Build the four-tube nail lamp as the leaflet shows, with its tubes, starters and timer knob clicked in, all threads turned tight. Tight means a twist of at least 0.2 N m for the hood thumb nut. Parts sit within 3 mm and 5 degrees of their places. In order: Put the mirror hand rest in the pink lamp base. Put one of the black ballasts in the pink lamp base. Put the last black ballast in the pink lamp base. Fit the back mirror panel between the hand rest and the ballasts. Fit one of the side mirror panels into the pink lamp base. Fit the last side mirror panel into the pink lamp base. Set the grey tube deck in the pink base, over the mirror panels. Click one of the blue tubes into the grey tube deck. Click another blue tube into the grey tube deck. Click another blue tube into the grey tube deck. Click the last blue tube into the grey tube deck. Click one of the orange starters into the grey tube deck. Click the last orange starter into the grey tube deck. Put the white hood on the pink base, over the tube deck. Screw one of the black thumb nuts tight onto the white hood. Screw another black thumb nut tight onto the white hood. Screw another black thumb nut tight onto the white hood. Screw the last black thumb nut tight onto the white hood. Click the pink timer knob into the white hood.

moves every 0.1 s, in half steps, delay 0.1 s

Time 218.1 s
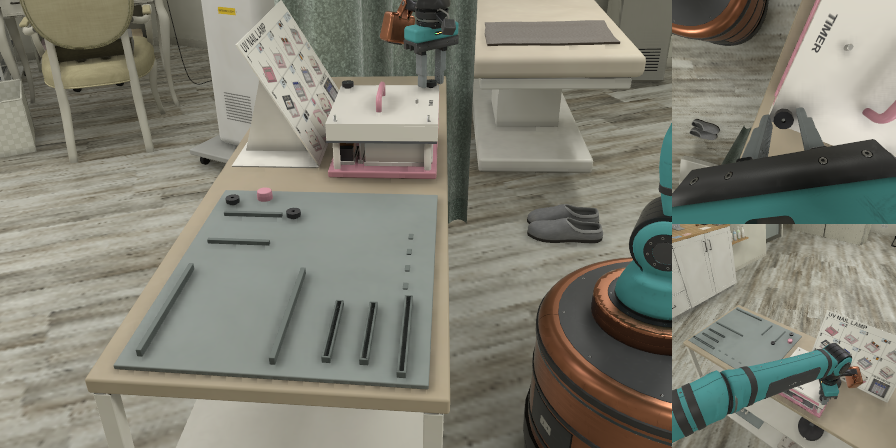C529 R546623621500600500419500442035

R502496501499378502500
R502498501499378502500
R502498499500378500500
R502498499500378500500
R501498498500378500500
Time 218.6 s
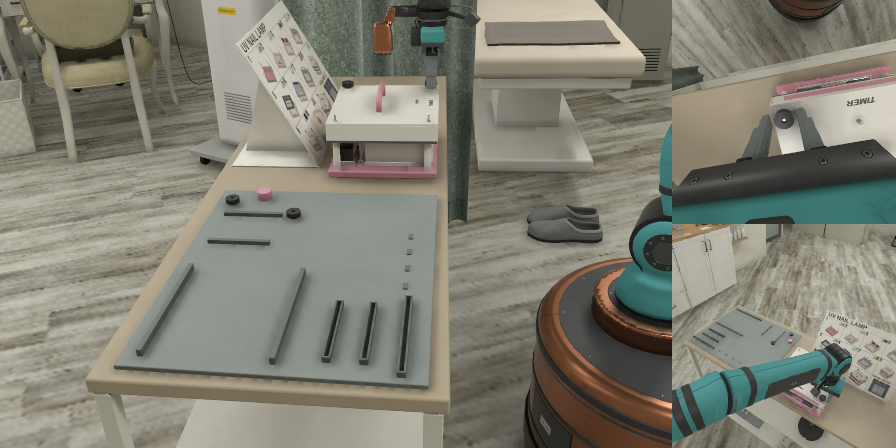C529 R547623621500600500501500400035

R500498500500378500500
R500498500500380500500
R502498501500378500500
R502498499500386500500
R502498499500420500500
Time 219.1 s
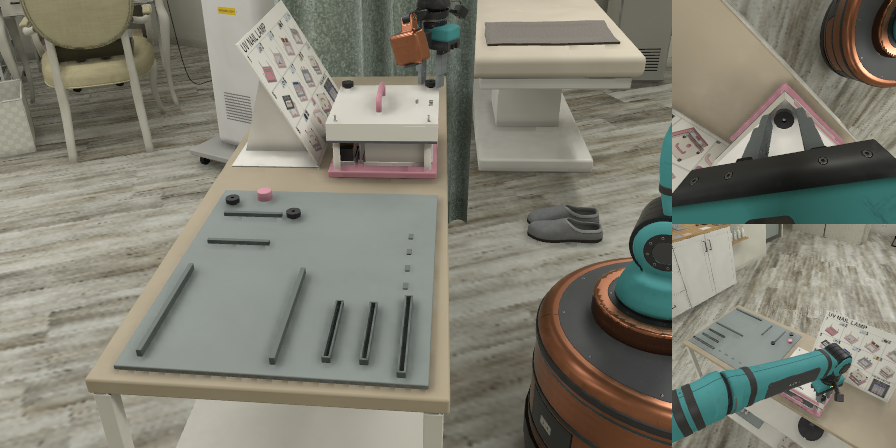C529 R546623621500600500582500443035

hold
hold
hold
hold
R502498499500512500465
R502498499500528500500
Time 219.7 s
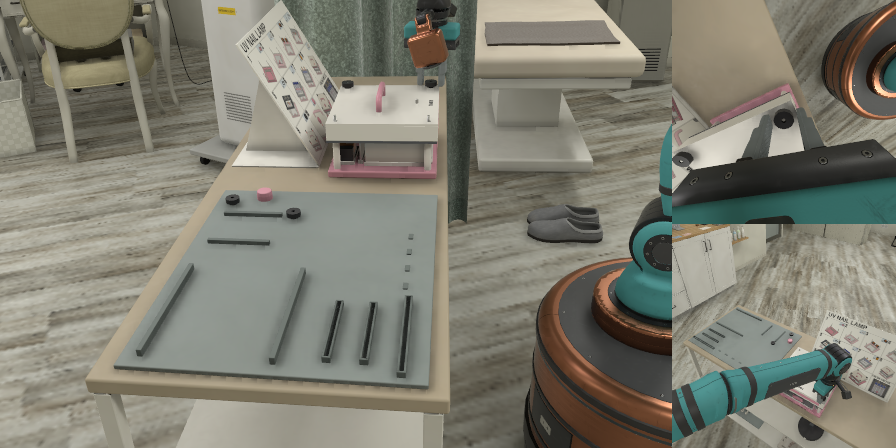C529 R547623621500600500594500466035

R502498499500562500500
R502498499500594500500
R502498499500616500500
R502498499500622500500
R502498499500622500500
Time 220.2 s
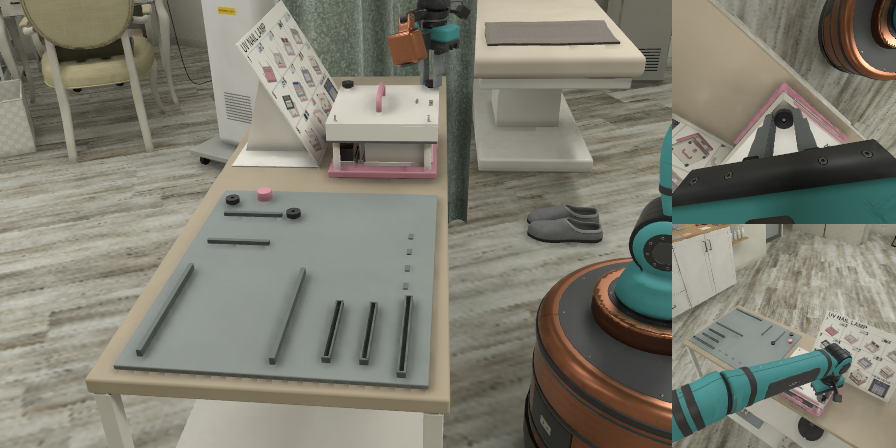C529 R547623621500600500565500424025

R502498499500622500500
R502498499500622500500
R502498499500622500500
R502498499500622500500
R502498499500620500500
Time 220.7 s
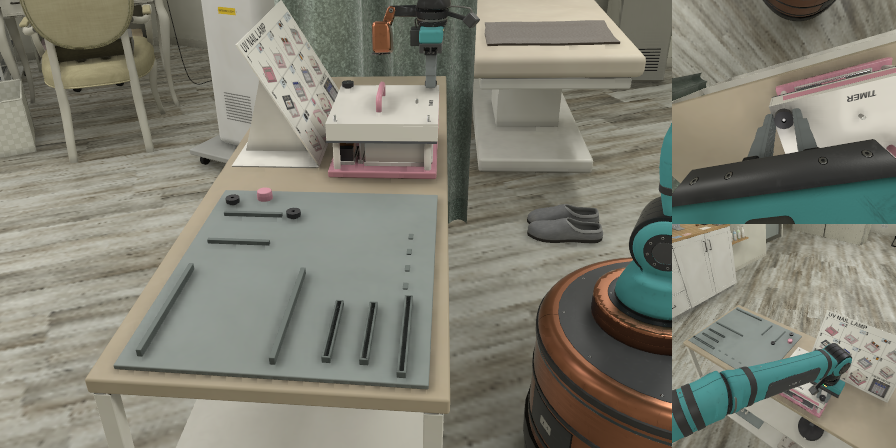C529 R547623621500600500474500403025

R502498499500620500500
R502498499500622500500
R502498499500622500500
R502498499500622500500
R502498499500622500500
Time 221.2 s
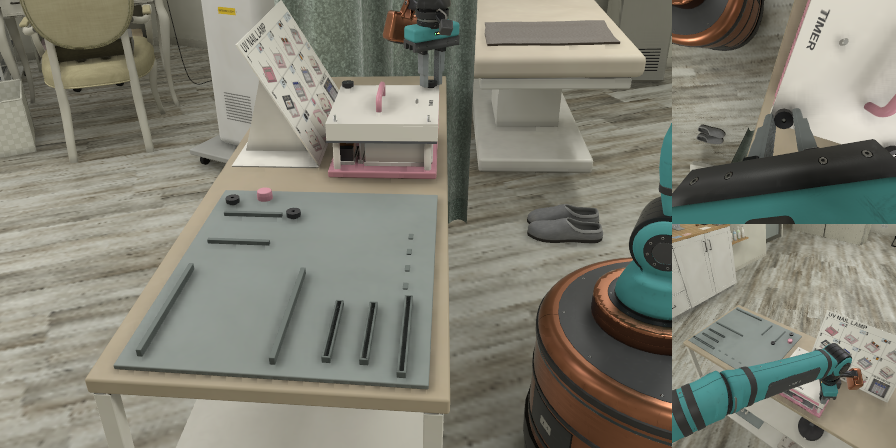C529 R547623621500600500406500465025

R502498499500622500500
R502498499500622500500
R502498499500622500500
R502498499500622500500
R502498499500622500500
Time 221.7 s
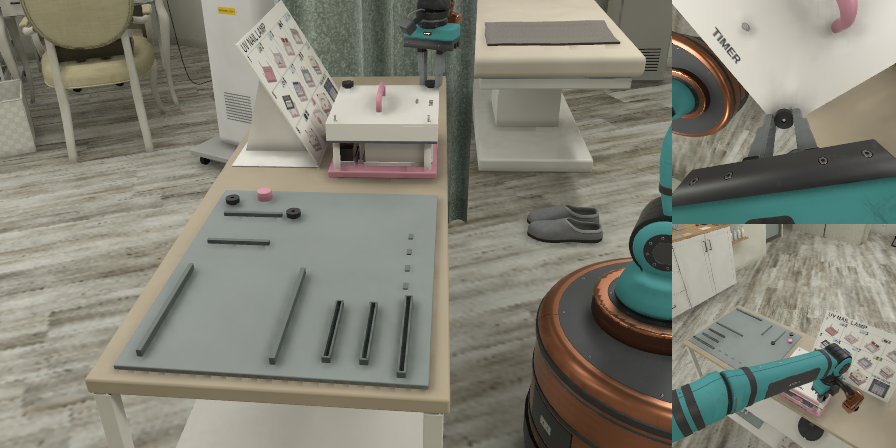C529 R546623621500600500418500557025

R502498499498620499500
R502498499498620499500
R502498499498622499500
R502498499498616499500
R502498499498580499500
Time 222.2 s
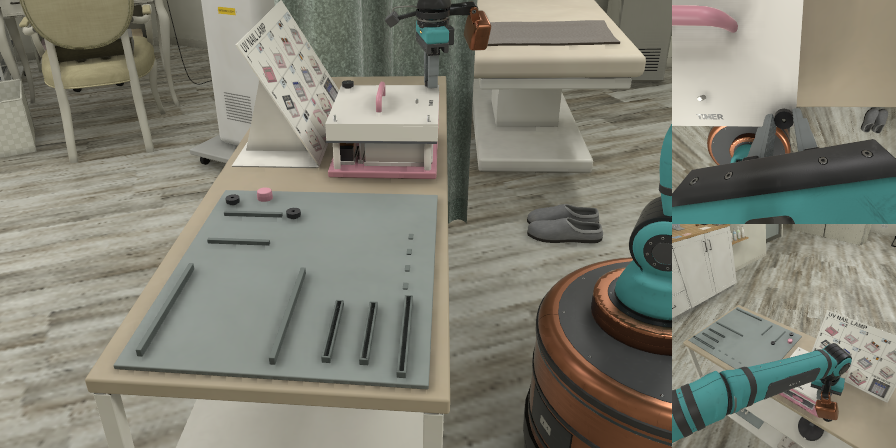C529 R546623621500600500499500600025

hold
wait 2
R502498499500500500500
hold
hold
R502498499500488500510
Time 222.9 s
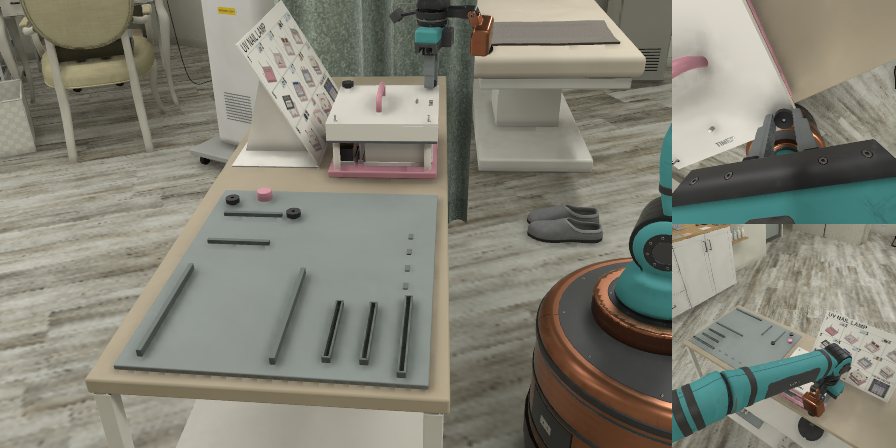C529 R546623621500600500534500594025

R502498499500470500500
R500498500500436500500
R500498500500406500500
R500498500500386500500
R502498499500380500500
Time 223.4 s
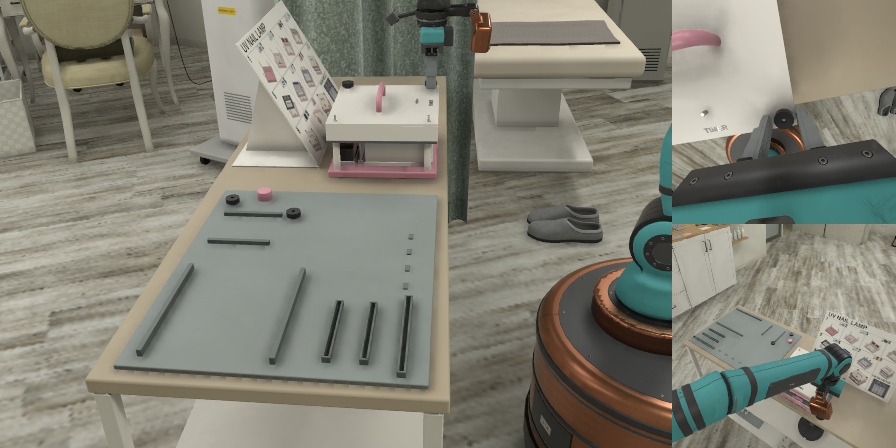C529 R546623621500600500501500600035

R502498499500378500500
R502498499502378501500
R501498498501378502500
R501498498501378502500
R502498499500378500500
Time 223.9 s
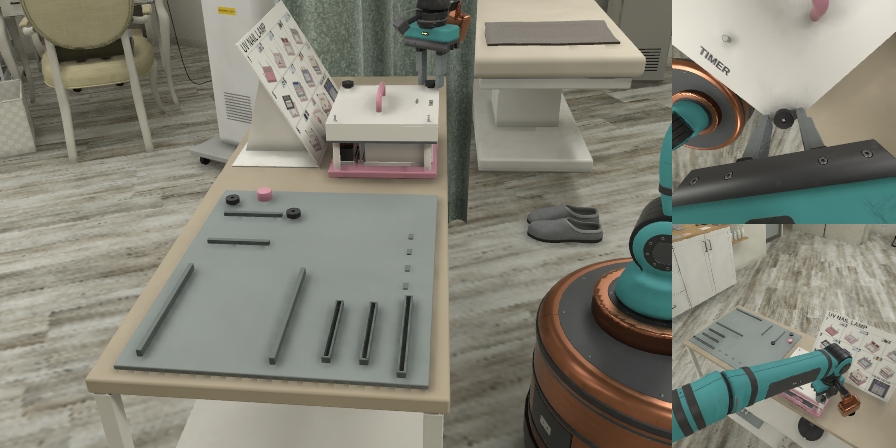C529 R546623621500600500419500559035

R502498499500378500500
R502498499500378500500
R502498501499378502500
R502496501501378502500
R502496501499380502500
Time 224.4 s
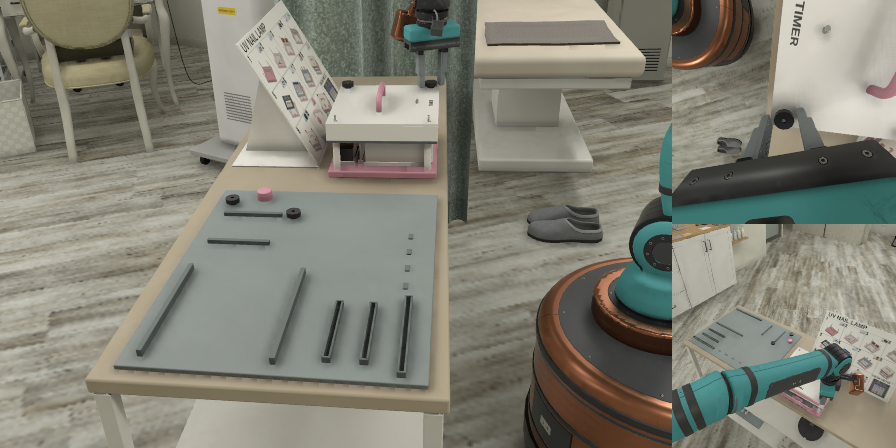C529 R547623621500600500406500467035

R501498498500380500500
R501498498500378500500
R501498498500378500500
R502498499499378502500
R502498501499378502500
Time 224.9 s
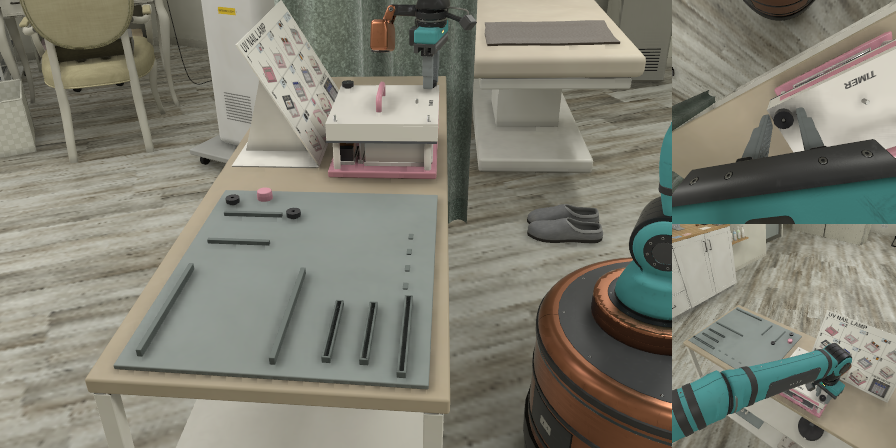C529 R546623621500600500473500404035

R502498501500378500500
R502498501500378500500
R501498498500380500500
R502498499500380500500
R502498499500386500500
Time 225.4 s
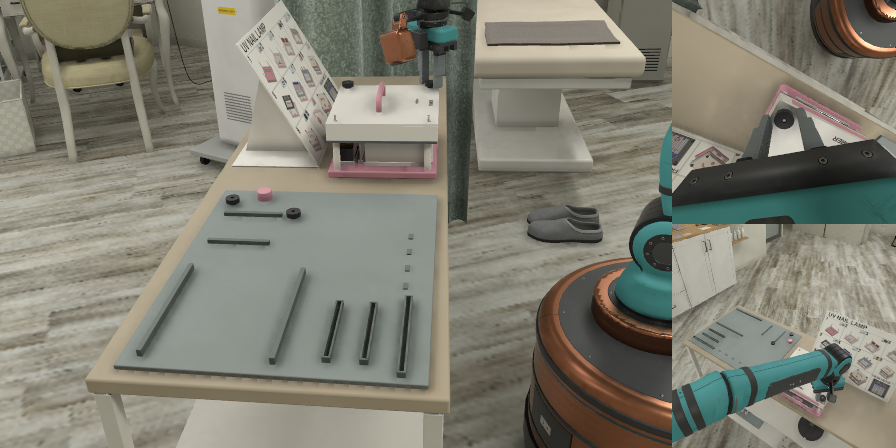C529 R546623621500600500563500422035

R502498499500420500500
hold
R500498500500490500500
hold
hold
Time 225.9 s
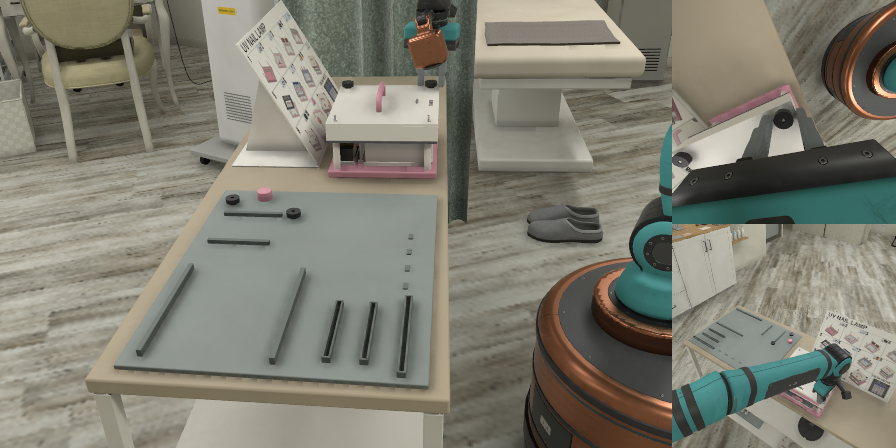C529 R547623621500600500594500466035

R502498499500512500465
R502496499500530500500
R502498499500562500500
R502496499500592500500
R502496499500612500500
